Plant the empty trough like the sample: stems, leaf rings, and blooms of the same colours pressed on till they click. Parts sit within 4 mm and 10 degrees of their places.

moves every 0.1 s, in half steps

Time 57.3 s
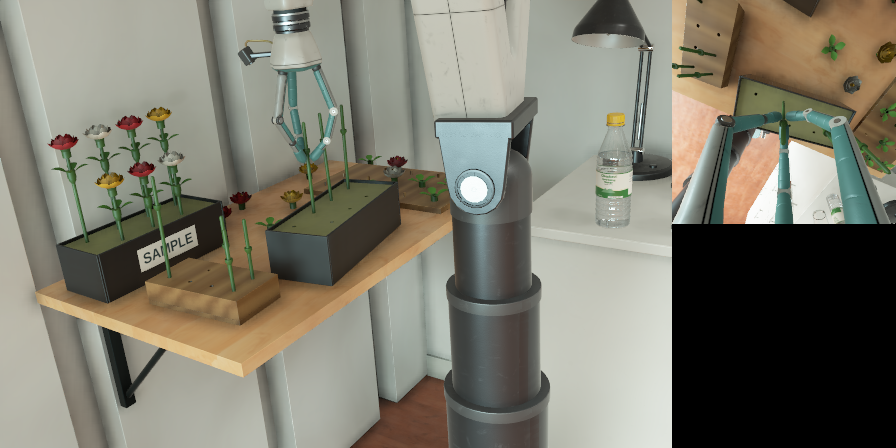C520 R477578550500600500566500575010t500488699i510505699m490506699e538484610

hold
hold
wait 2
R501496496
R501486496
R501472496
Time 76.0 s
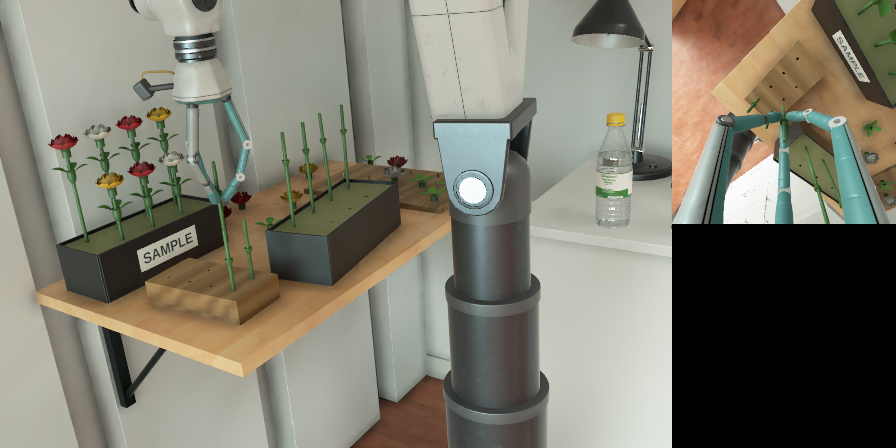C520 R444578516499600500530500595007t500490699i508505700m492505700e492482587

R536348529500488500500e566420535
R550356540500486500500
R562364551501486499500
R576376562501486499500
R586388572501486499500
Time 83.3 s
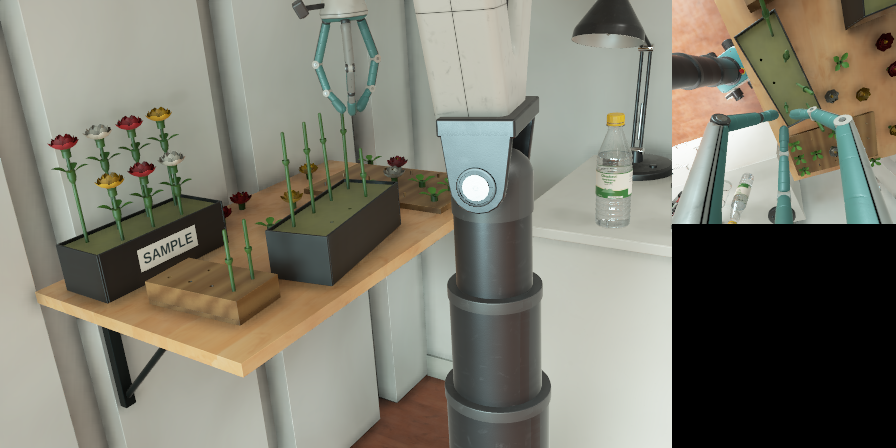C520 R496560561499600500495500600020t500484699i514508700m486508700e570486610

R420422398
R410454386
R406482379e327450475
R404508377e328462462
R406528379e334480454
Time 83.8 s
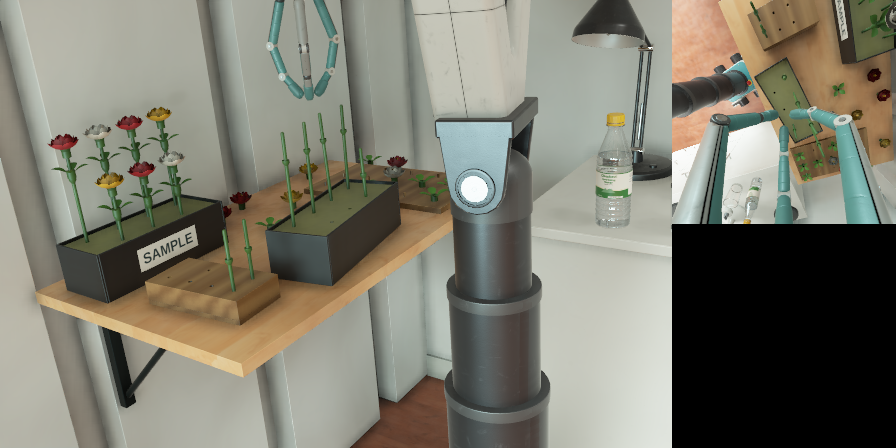C520 R479551541500600500495500600020t500484699i514508700m486508700e536474607

R408548382e340496444
R410562386e350512439
R416576391e360524432
R420588398e374538435
R432598409e391548437
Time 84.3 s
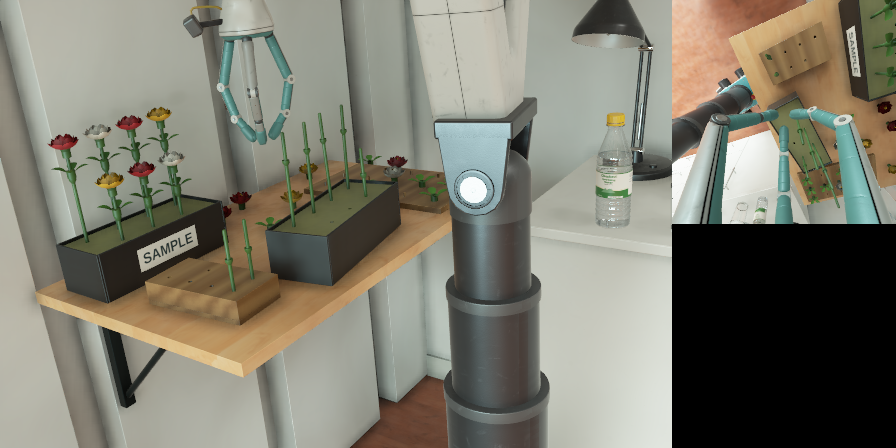C520 R462563520501600500495500600020t500484699i514508700m486508700e504475595

R443606423e411558445
R461600446e437558459
R475582465e461548474
R490554482
R497530492
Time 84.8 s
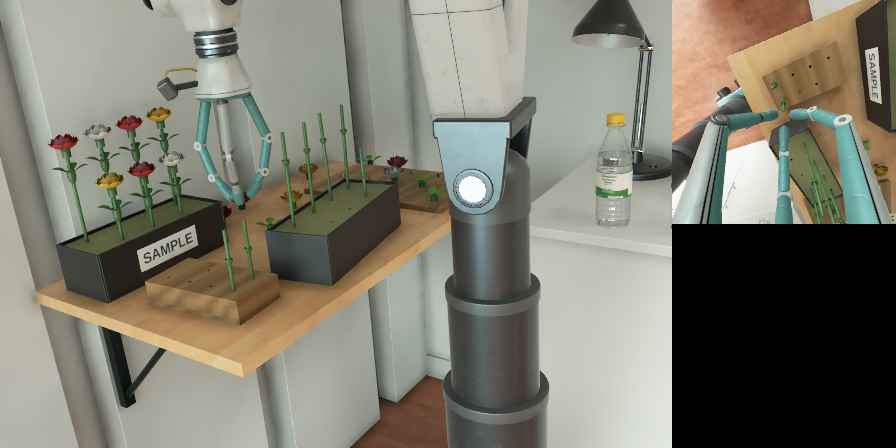C520 R453581510500600500495500600020t500484699i514508700m486508700e491484586

hold
hold
hold
hold
R503506497
R503516497
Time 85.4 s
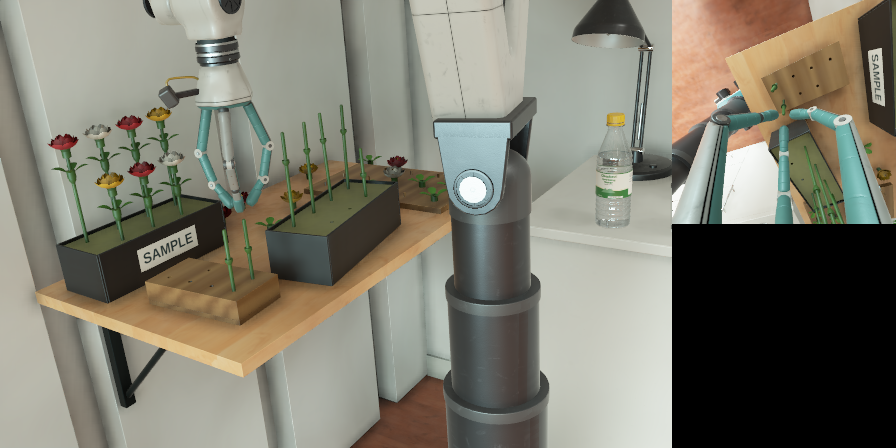C520 R453583509500600500495500600020t500484699i514508700m486508700e490485586

R503538497501500499500
R501558499
R500576497
R500582497
R500574497
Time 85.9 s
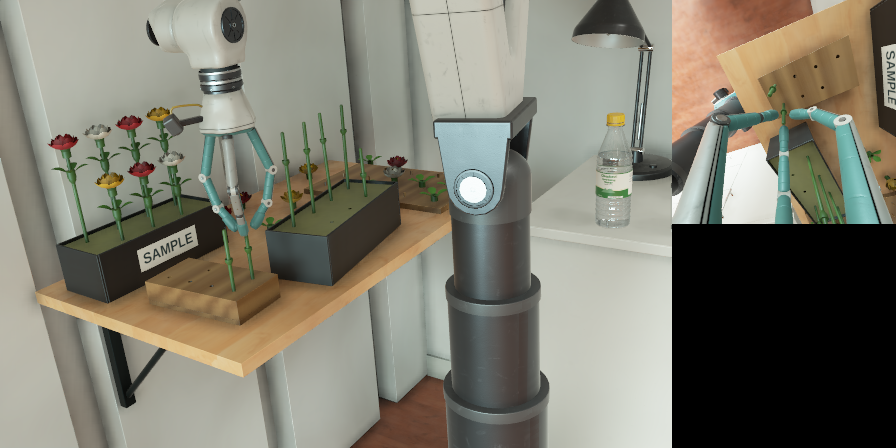C520 R453594510500600500495500600020t500484699i514508700m486508700e489492585

R503562497
R503546497
R501532496
R503520497
hold
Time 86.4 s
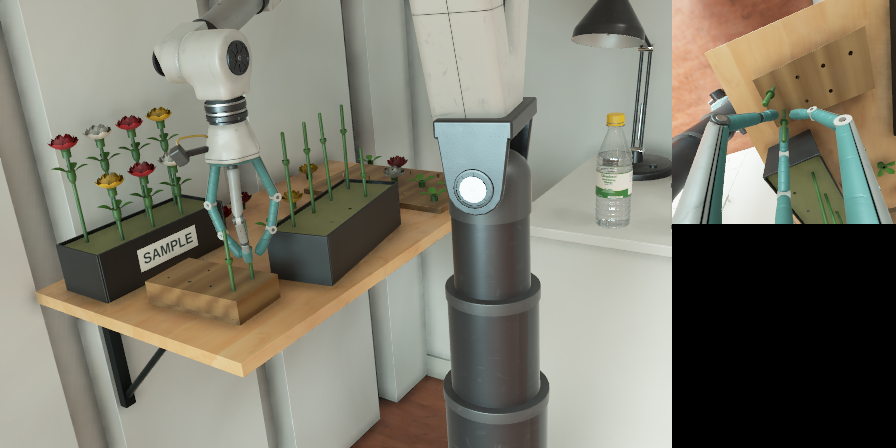C520 R453603509500600500495500600020t500484699i514508700m486508700e488497584

R500502497
Rt500502500i497499500m503498500
R500498497t500504500i496497500m504497500
Rt500504500i496497500m504497500
Rt500504500i496498500m503498500
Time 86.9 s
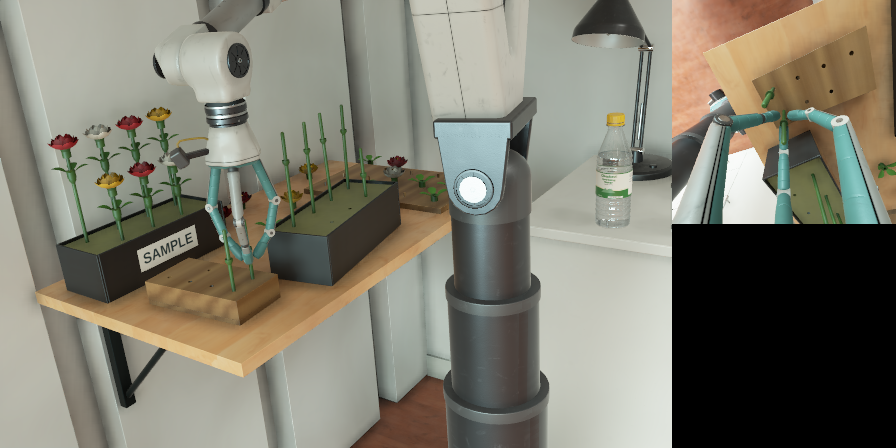C520 R453604509500600500495500600012t500487699i511506700m489506700e488498584

Rt500501500i498499499m502499499
Rt500501500i499500500m501500500
Rt500501500i498499500m502499500
hold
hold
Ri501500500m499501500
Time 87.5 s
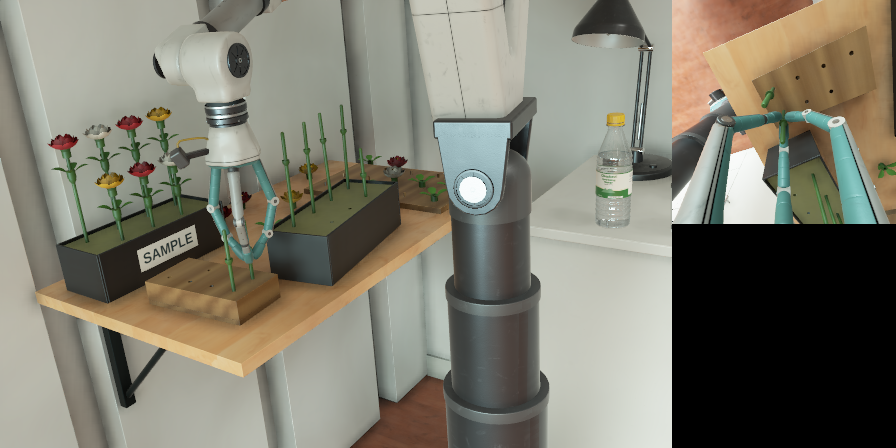C520 R453604510500600500495500600005t500490699i507504699m492504699e488498584

hold
hold
R500488497
R500476497e506482508
R500452497e507468510
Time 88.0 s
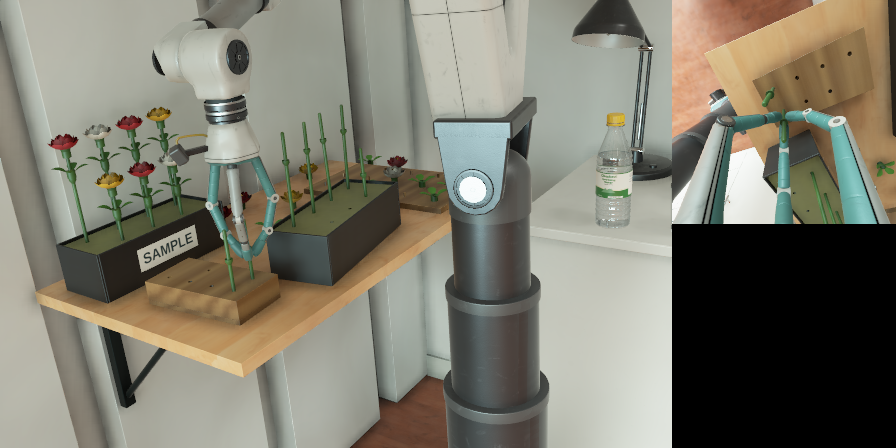C520 R453602510500600500495500600007t500490699i508505699m491505699e488497584

R503428497e509456511
R503400497
R503374500
R511360508
R524354521e550422534
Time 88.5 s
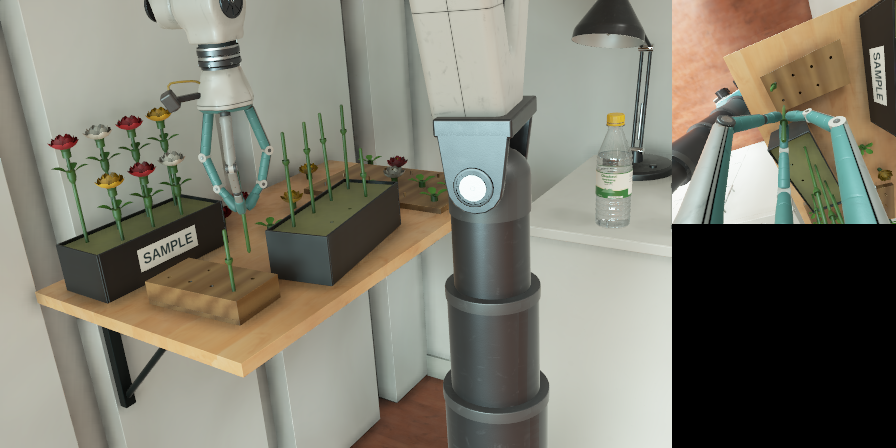C520 R454581510500600500495500600007t500490699i508505699m491505699e490486586

R545364543e576426551
R562378562e599434562
R581402580
R592426594
R601452603
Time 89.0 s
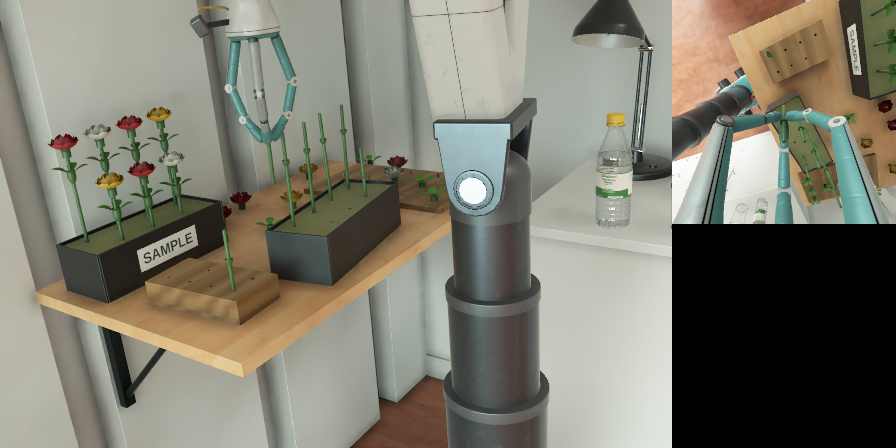C520 R467561524500600500495500600007t500490699i508505699m491505699e509474598

R605474607
R605498607e681524566
R601520603e679538553
R590540589e661544538
R574552571e638548527
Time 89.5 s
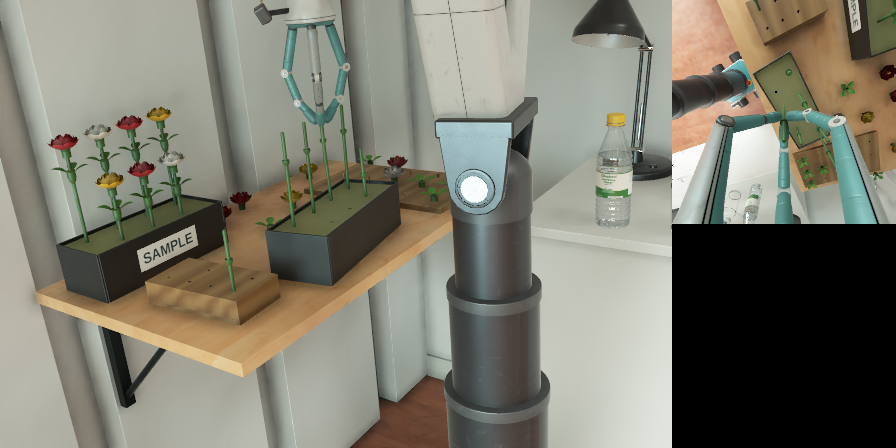C520 R486563545499600500495500600007t500490699i508505699m491505699e542479610

R553556551500498500500e605542512
R535556533
R522548518
R513542510501500499500
R509532503
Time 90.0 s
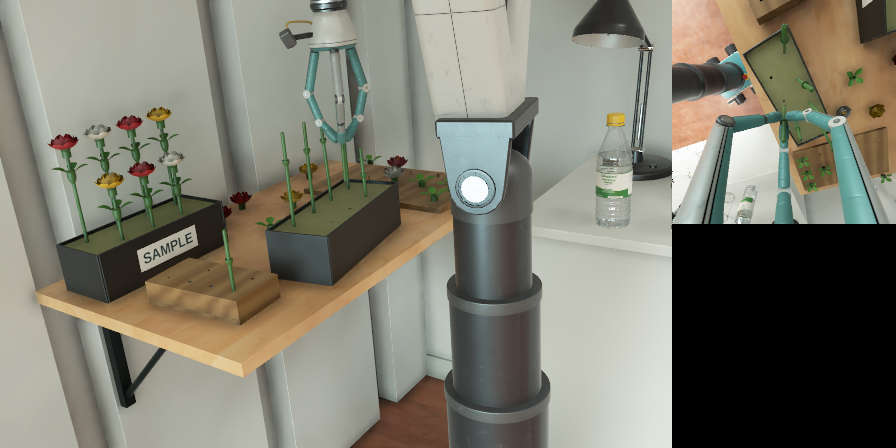C520 R492573551500600499494501600007t500490699i508505699m491505699e555485611

R504526501
R501520499
R500518497
R501516496
R501514496
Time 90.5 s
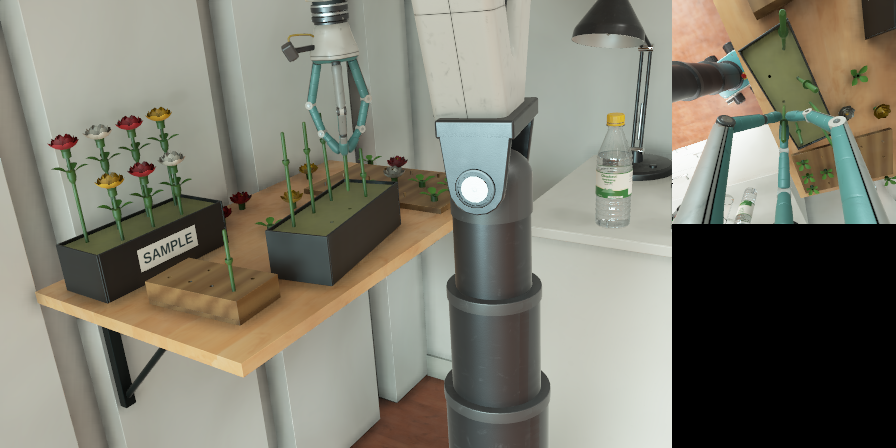C520 R493577551500600500495500600007t500490699i509505699m491505699e555487611

R501512496
R500512497
hold
hold
hold
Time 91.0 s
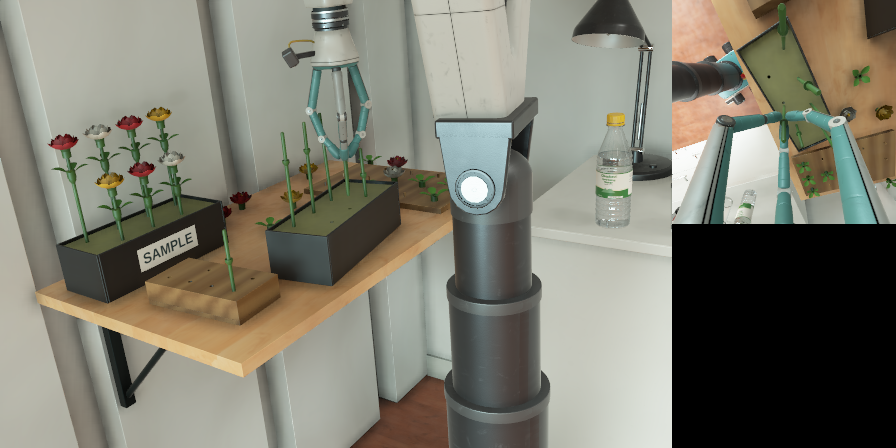C520 R493579551500600500495500600007t500490699i508505699m491505699e554488611

hold
R501502496
R501506496
R501514496
R501518496
R501522496
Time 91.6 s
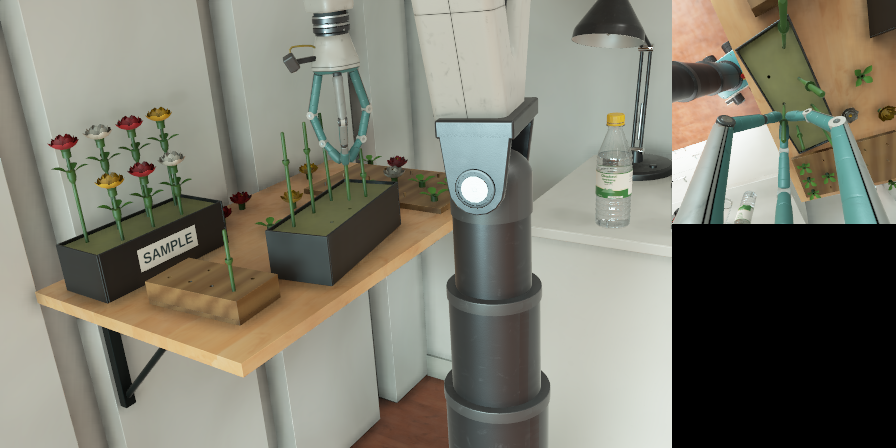C520 R493582551500600500495500600007t500490699i509505699m491505699e554489611

R501522496
R501522496
R501520496
R500522497
R500524497
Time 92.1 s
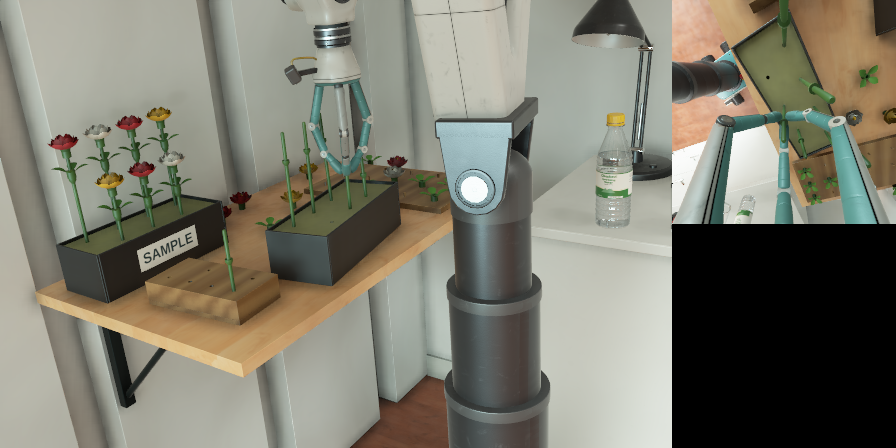C520 R493586551500600500495500600007t500490699i509505699m491505699e553490611

R500532497
R501540496
R503542497e501512501
R503538497e501510501
R501530499e504508501
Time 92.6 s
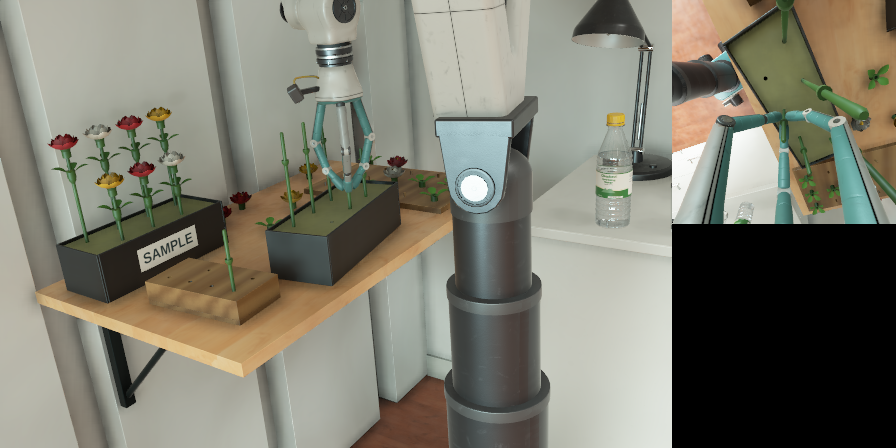C520 R493594551500600500495500600007t500490699i509505699m491505699e551493611

R500520497e506506503
hold
R500504497
hold
hold
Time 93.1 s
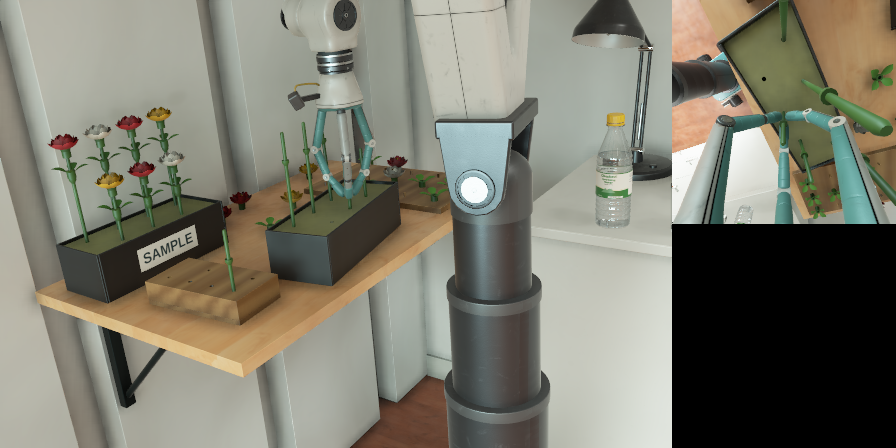C520 R493596551500600500495500600007t500490699i508505699m491505699e550493611

hold
hold
hold
Rt500497500i503502500m497501500
Rt500494500i506504500m495503500
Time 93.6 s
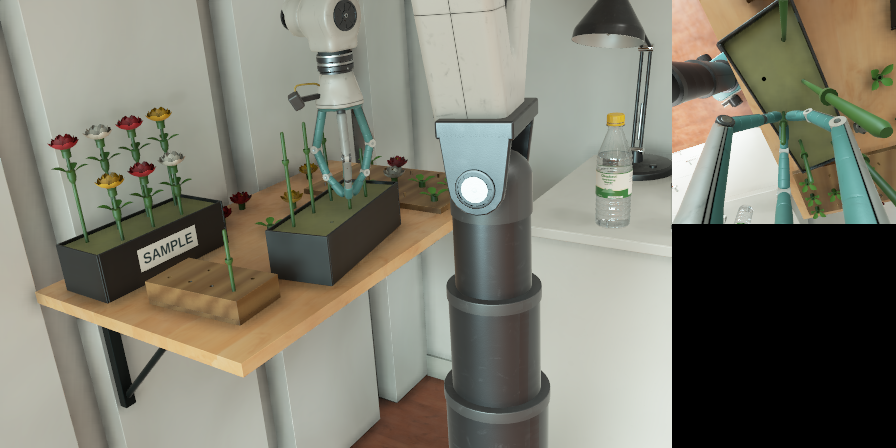C520 R493596551500600500495500600010t500488699i510505699m490506699e550493611

Rt500494500m495503500
Ri503502500
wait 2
R501496496
R501486496
R501470496
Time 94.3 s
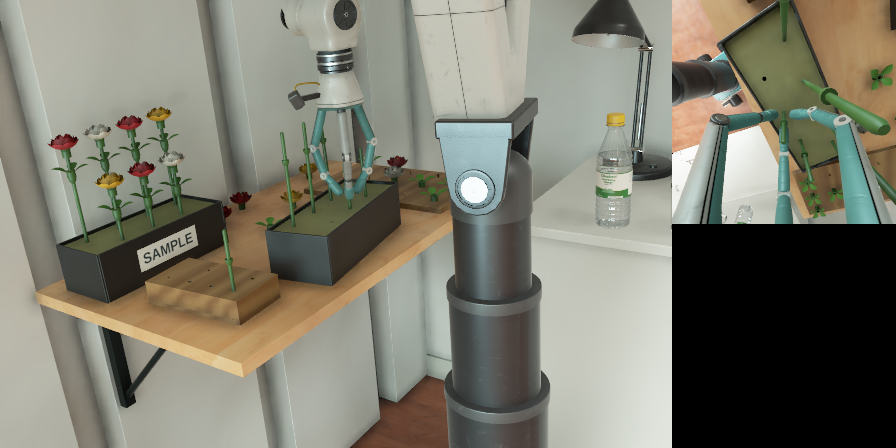C520 R493595551500600500495500600020t500484699i514508699m486508700e550493611

R500444497
R500416497
R501388496
R498366493e538456501
R491356483500500500500e518446498
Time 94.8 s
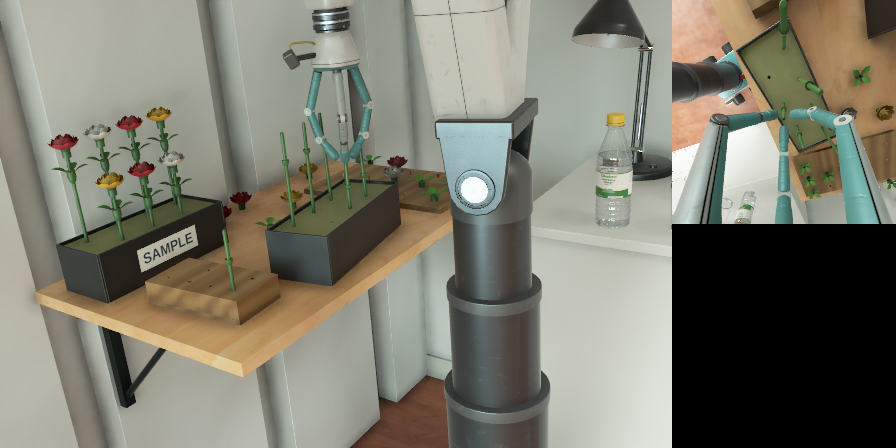C520 R492577551500600500495500600020t500484699i514508699m486508700e554488611

R477356469
R456374444
R436402422
R419444403
R409480390500500500500e341462458
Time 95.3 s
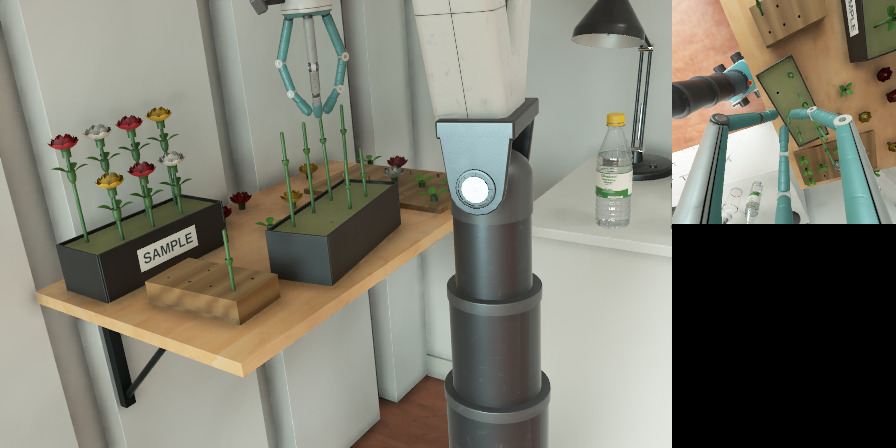C520 R482557540500600500495500600020t500484699i514508699m486508700e540477609

R404514386e338480450
R406536385e342494440
R410554389e352512432
R410564392e361524428
R414574396e373534425
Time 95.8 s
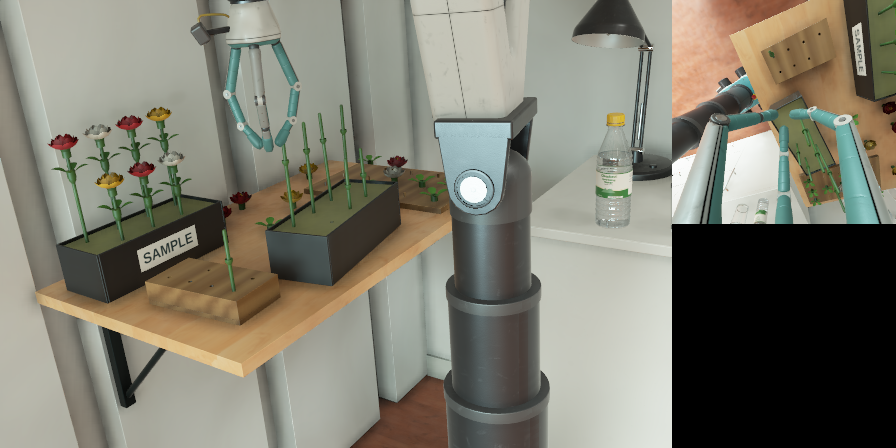C520 R463565519500600500495500600020t500484699i514508699m486508700e507475596

R416578397
R420580404
R429574412
R445560430
R462544450
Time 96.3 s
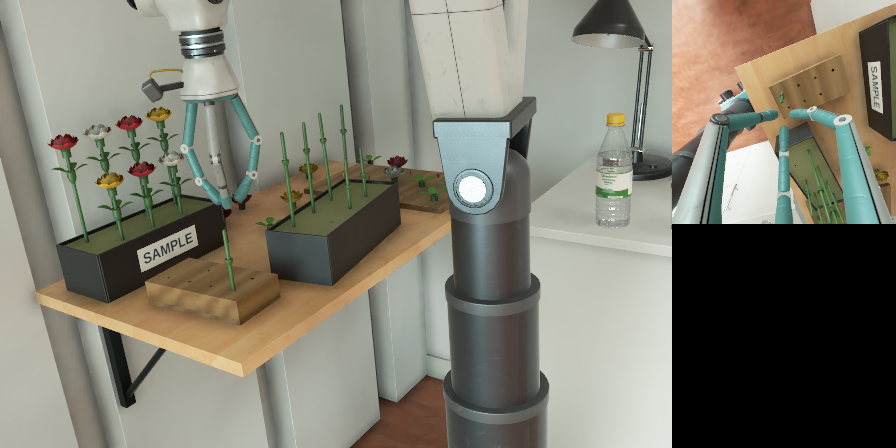C520 R449580502500600500495500600020t500484699i514508699m486508700e485483581

R480526472
R491512486
hold
hold
hold
R501506496
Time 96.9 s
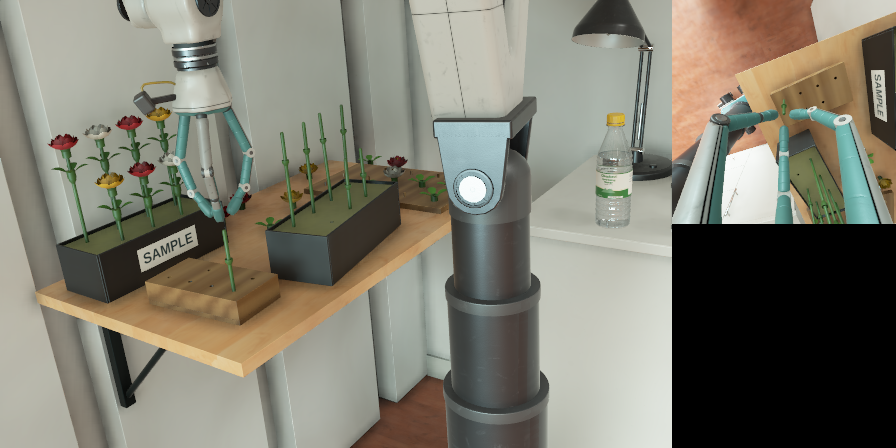C520 R447582500500600500495500600020t500484699i514508699m486508700e483485578

R501518499
R501540499
R501560499
R501576496
R500584497
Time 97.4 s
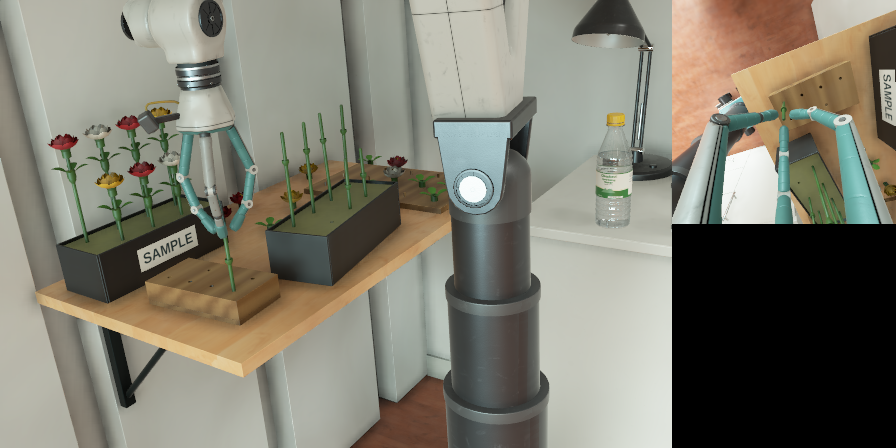C520 R447590500500600500495500600020t500484699i514508699m486508700e482490577

R501578496e491540489
R500564497e494534492
R501546496501500501500
R501534499
R503520497
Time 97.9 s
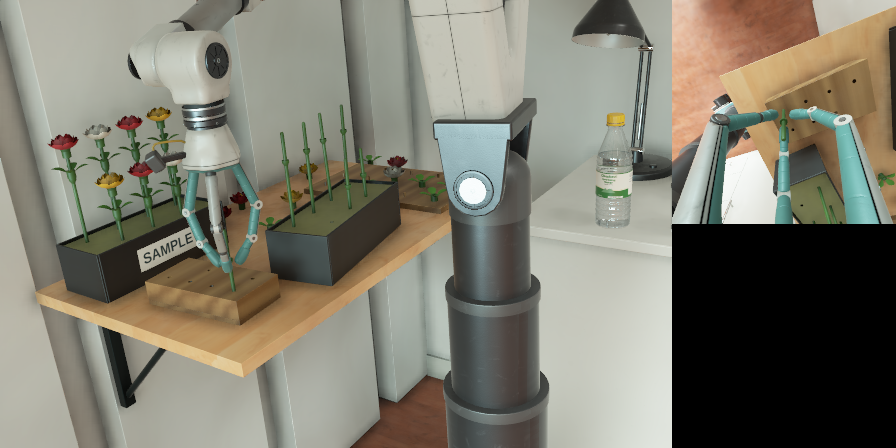C520 R447603500500600500495500600020t500484699i514508699m486508700e480497575

hold
hold
Rt500502500i498499500m502499500
Rt500504500i496498500m504497500
Rt500504500i496498500
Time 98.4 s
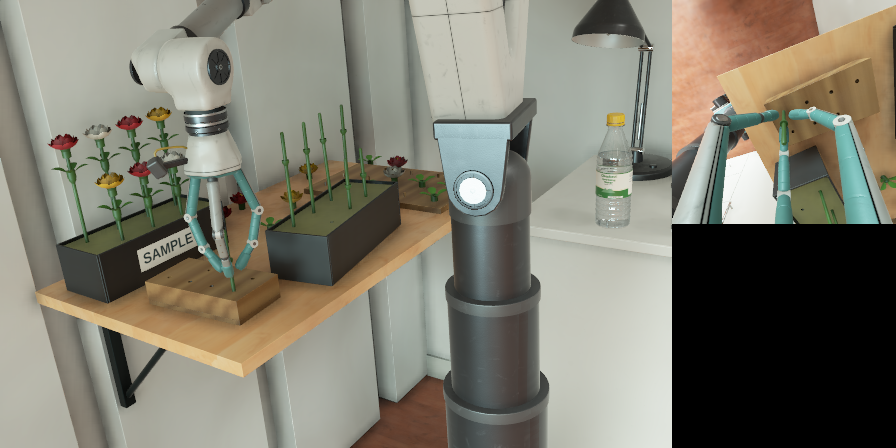C520 R447604500499600500495500600016t500486699i512507699m488507700e480498575

Rt500504500i496498500m504498500
Rt500501500
Rt500501500
Rt500501500i499499500m502499500
hold
